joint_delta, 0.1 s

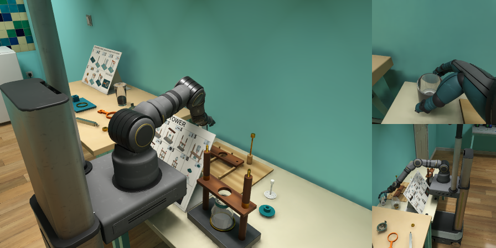R joints -7 75 28 66 36 -14 -8, 647 296 79, 17 62 -77, 97 -26 0, 75, tips 13 -4 104, 18 83 105, 3 83 105. Torso joints 569. Base. Camera -269 -590 708, 60 67 -44, 74 -67 -1

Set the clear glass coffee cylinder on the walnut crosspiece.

R500500501501499500500488t500507500i500495500m500495500
